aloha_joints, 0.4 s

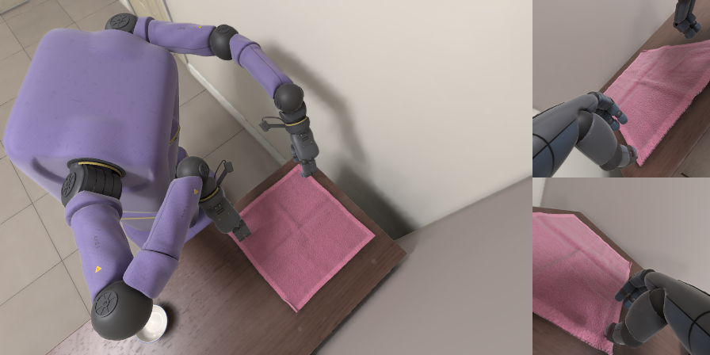R joints 140 59 -116 142 72 -108 132, 463 -320 55, 4 -7 -100, 56 -83 8, 36, tips 16 15 106, 26 66 107, 7 66 107. L joints 109 -7 -84 53 90 -55 -3, 649 -152 56, 2 -7 -100, -46 88 -7, 35, tips 16 -15 105, 26 -66 107, 7 -66 107. Torso joints 138. Camera 564 -497 776, -2 40 -92, 100 -3 -4
[1.910, -0.117, -1.462, 0.932, 1.573, -0.954, -0.046, 0.43, 0.016, -0.015, 0.105, 0.026, -0.066, 0.107, 0.007, -0.066, 0.107, 2.443, 1.025, -2.018, 2.476, 1.264, -1.893, 2.306, 0.43, 0.016, 0.015, 0.106, 0.026, 0.066, 0.107, 0.007, 0.066, 0.107, 0.138]

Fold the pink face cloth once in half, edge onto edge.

[1.900, -0.105, -1.466, 0.948, 1.564, -0.946, -0.050, 0.43, 0.017, -0.016, 0.105, 0.026, -0.066, 0.106, 0.007, -0.066, 0.106, 2.424, 1.005, -2.020, 2.483, 1.269, -1.899, 2.352, 0.44, 0.016, 0.015, 0.106, 0.026, 0.066, 0.107, 0.007, 0.066, 0.107, 0.138]
